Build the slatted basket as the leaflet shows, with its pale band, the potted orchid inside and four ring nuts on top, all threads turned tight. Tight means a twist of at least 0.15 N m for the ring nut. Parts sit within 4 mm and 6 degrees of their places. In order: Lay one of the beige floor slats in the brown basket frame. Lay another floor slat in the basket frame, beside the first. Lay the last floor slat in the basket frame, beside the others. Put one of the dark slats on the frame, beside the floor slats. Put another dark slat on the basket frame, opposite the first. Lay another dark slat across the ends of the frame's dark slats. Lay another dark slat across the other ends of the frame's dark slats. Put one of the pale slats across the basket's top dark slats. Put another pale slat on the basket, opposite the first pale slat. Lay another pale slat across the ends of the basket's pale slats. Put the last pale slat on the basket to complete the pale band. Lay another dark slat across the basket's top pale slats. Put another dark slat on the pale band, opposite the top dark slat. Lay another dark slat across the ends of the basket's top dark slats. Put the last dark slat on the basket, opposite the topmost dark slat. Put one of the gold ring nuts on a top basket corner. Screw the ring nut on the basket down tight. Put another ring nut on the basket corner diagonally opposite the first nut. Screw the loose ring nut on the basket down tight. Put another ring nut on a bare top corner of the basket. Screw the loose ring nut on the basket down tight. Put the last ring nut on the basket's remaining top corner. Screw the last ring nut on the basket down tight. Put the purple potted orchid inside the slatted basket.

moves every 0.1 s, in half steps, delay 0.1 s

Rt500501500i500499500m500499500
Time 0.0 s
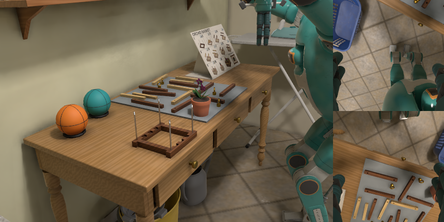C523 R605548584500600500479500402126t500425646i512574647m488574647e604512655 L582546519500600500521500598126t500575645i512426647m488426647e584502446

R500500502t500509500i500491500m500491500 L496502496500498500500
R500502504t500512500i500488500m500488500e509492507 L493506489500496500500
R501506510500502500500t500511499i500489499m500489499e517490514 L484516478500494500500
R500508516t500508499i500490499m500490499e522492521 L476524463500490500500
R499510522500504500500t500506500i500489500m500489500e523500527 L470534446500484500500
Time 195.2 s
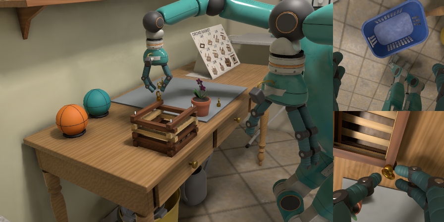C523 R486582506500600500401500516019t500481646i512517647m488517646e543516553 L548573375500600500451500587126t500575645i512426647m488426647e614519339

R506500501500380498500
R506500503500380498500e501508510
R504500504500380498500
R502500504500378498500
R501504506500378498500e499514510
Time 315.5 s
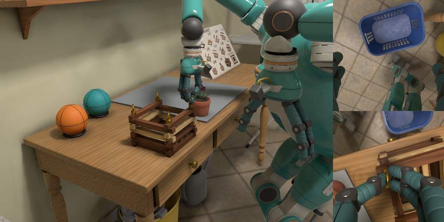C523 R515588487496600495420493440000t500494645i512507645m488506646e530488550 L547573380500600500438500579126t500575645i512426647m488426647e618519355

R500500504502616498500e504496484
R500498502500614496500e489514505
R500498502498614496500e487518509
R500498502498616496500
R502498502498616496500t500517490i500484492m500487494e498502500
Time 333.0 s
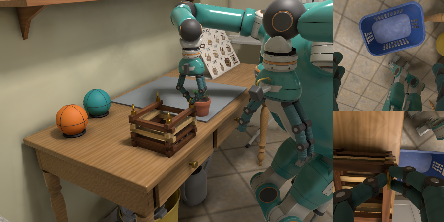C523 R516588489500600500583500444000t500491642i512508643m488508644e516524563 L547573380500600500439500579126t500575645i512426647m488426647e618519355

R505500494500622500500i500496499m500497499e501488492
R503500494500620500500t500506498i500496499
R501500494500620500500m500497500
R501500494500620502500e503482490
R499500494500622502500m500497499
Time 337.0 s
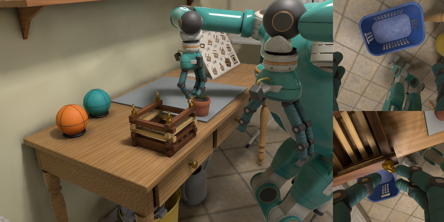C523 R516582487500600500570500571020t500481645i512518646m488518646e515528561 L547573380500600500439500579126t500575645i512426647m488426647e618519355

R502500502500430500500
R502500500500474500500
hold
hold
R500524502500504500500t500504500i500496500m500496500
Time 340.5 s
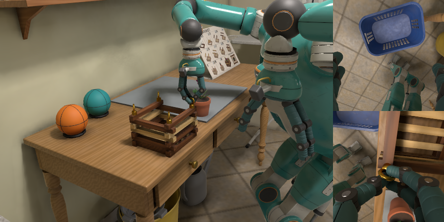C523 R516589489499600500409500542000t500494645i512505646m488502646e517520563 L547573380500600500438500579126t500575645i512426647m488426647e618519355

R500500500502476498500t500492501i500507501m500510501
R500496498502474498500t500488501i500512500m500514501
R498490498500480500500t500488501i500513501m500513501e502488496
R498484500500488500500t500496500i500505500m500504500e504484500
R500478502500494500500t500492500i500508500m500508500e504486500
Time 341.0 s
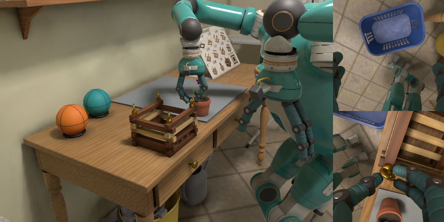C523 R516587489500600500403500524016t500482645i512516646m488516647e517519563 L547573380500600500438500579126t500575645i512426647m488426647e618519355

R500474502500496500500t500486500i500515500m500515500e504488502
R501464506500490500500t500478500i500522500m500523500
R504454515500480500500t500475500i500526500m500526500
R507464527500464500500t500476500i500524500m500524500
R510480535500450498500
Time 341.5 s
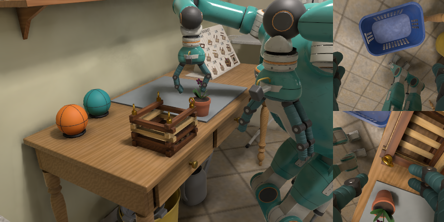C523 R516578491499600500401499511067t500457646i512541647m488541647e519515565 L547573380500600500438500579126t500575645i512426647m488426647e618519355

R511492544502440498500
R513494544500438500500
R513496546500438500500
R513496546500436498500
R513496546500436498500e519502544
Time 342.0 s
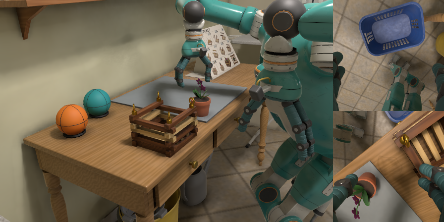C523 R519576502499600500408499462090t500445646i512553647m488553647e522516577 L547573380500600500438500579126t500575645i512426647m488426647e618519355

R513498544500436500500
R513498544500438500500
R513498546502438498500
R513498546502436498500
R513500546500436500500
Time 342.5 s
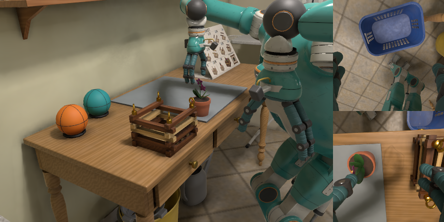C523 R523575515500600500450500414090t500445646i512553647m488553647e527518589 L547573380500600500438500579126t500575645i512426647m488426647e618519355

R513500546500436500500
R513498546500436500500
R513498544500440498500
R512502540500444498500e532500536
R508504533500452500500e529496528
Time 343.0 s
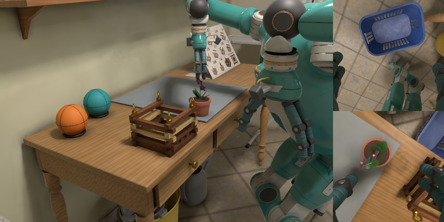C523 R527575528500600500506500400090t500445646i512553647m488553647e536520601 L547573380500600500438500579126t500575645i512426647m488426647e618519355

R507508527500462500500
R506514517500476500500
R503516508500488500500
hold
R500504500
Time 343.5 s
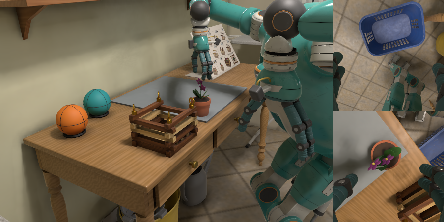C523 R528578533500600500531500405090t500445646i512553647m488553647e541521606 L547573380500600500438500579126t500575645i512426647m488426647e618519355

R500500500
hold
R500504502
R501528506500508500500
R505552509500516500500
R505564511500516500500
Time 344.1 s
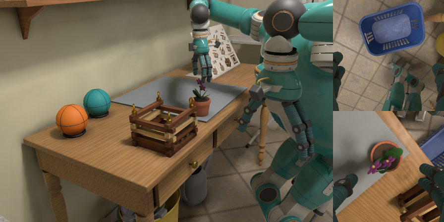C523 R528581533500600500528500404090t500445646i512553647m488553647e541522607 L547573380500600500438500579126t500575645i512426647m488426647e618519355

R503566508500512500500
R504570504
R502572500
R502562498
R500546500t500503500
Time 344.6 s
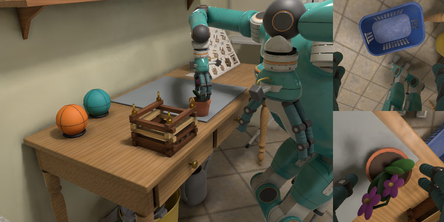C523 R529601535500600500520500402090t500445646i512553647m488553647e540531608 L547573380500600500438500579126t500575645i512426647m488426647e618519355

R500528500t500502500i500499500m500499500
R500516500t500506500i500496500m500496500
hold
Rt500503500i500495500m500496500
Rt500501500i500495500m500495500
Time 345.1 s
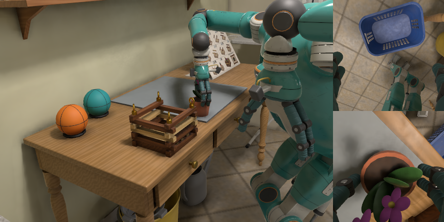C523 R529606535500600500520500402081t500451646i512549647m488549647e539535608 L547573380500600500438500579126t500575645i512426647m488426647e618519355

Rt500501500i500495500
Rt500502500i500495500m500495500
Rt500503500i500495500m500501500
Rt500499500i500499500m500499500
Rt500507500i500495500m500494500
Rt500515499i500488499m500487499
Rt500521498i500484499m500484499
hold
Rt500522497i500482498m500482498
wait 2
R500490500e500488498
R500478500
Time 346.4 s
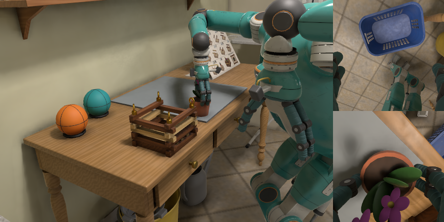C523 R529606535500600500520500402073t500454645i512543647m488545647e539535608 L547573380500600500438500579126t500575645i512426647m488426647e618519355

R496458496500504500500
R491440489500510500500
R477432469500524500500
R462430447500540500500
R451432434502552500500
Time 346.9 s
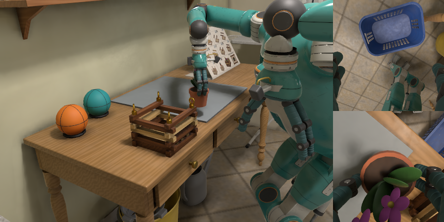C523 R526592530500600499507499400073t500454645i512543647m488545647e538529606 L547573381500600500438500579126t500575645i512426647m488426647e618519355

R448434428502560500500e448470426
R446438423500562500500e454466424
R446442423500560502500
R444452423500560502500
R443462419500560502500
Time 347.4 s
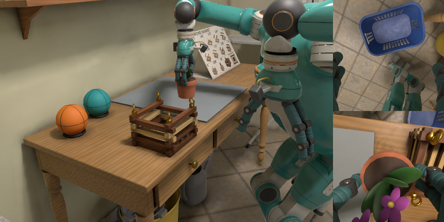C523 R512576510500600500453500411073t500454645i512543647m488545647e525522586 L547573380500600500438500579126t500575645i512426647m488426647e618519355

R445474417500560500500
R447484415500560502500
R451494418500556502500e482486409
R457500423500552502500e488490414
R467504434500542504500
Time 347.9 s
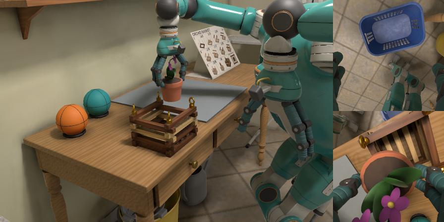C523 R498571488501600500414501449073t500454645i512543647m488545647e517518562 L547573380500600500439500579126t500575645i512426647m488426647e618519355

R476508449500532504500
R483514470498520502500
R492516485498510502500
R496510496500504502500
hold
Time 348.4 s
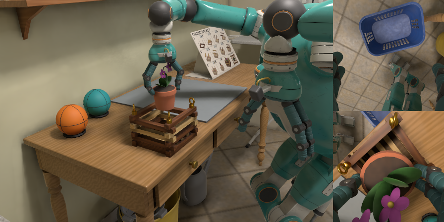C523 R493574478500600500405500469073t500454645i512543647m488545647e515520549 L547573380500600500439500579126t500575645i512426647m488426647e618519355

hold
hold
R497504508
R494512517
R494524521
R494536519
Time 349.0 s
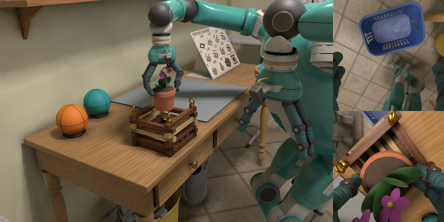C523 R492575480500600500405500469073t500454645i512543647m488545647e515520551 L547573380500600500438500579126t500575645i512426647m488426647e618519355

R497548512
R500556504
R502562500
R502562500e496524498
R500556500
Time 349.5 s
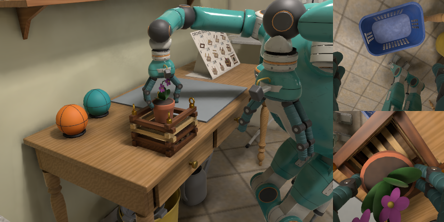C523 R491589482500600500405500469073t500454645i512543647m488544647e514528553 L547573380500600500438500579126t500575645i512426647m488426647e618519355

R500546500
R502536500
R500522500
R500512500
R500508500
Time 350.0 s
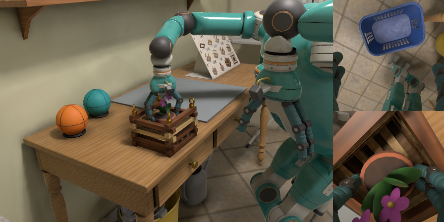C523 R491600482500600500405500469073t500454645i512543647m488544647e514533553 L547573380500600500438500579126t500575645i512426647m488426647e618519355

R500504500
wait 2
R500500500t500511499i500491499m500491499
R500498500t500500501i500500501m500500501
Rt500499500i500502500m500502500
R500496500t500498500i500503500m500503500
R500494500t500498500i500503500m500503500
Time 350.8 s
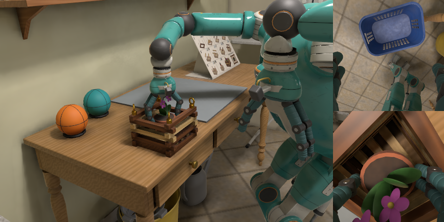C523 R491601483500600500405500470076t500452646i512545647m488546647e514534553 L547573380500600500438500579126t500575645i512426647m488426647e618519355

R500488500t500498500i500502500m500502500
R500476500i500502500
R500462500
R500444500
R498426500
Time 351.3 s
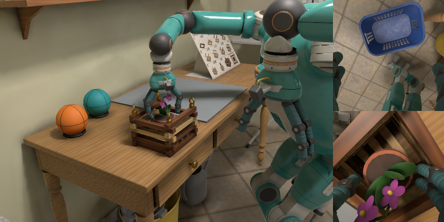C523 R491597483499600500405500470081t500450646i512548647m488549647e514531553 L547573380500600500438500579126t500575645i512426647m488426647e618519355

R498410500t500501500e507450495
R500404500e510446499
R509406505e511450505
R524420515e511458513
R545436529500502498500e512464536
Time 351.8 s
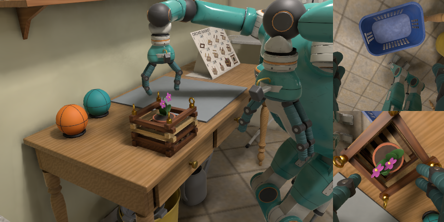C523 R492573483499600500405499469081t500450646i512548647m488549647e516519554 L547573380500600500438500579126t500575645i512426647m488426647e618519355

R565456544e516472554
R577470549e519474563
R579484549
R570490542
R556496535
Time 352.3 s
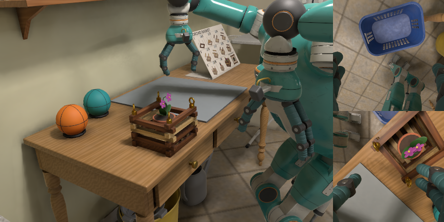C523 R507562493499600500405499470081t500450646i512548647m488549647e520511567 L547573380500600500439500579126t500575645i512426647m488426647e618519355

R537500524
R522500515
R511500507
hold
hold
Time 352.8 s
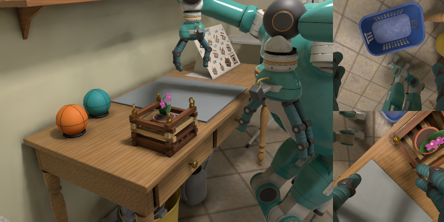C523 R518561500500600500405500470081t500450646i512548647m488549647e523510574 L547573380500600500438500579126t500575645i512426647m488426647e618519355

hold
hold
hold
hold
hold
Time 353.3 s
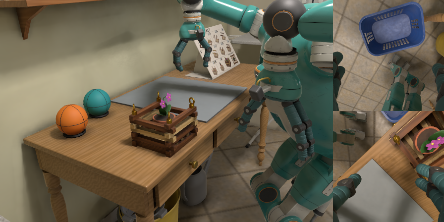C523 R518561500500600500405500470081t500450646i512548647m488549647e523510574 L547573380500600500438500579126t500575645i512426647m488426647e618519355

hold
hold
hold
hold
hold
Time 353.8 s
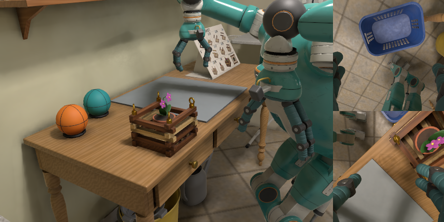C523 R518561500500600500405500470081t500450646i512548647m488549647e523510574 L547573380500600500438500579126t500575645i512426647m488426647e618519355

done
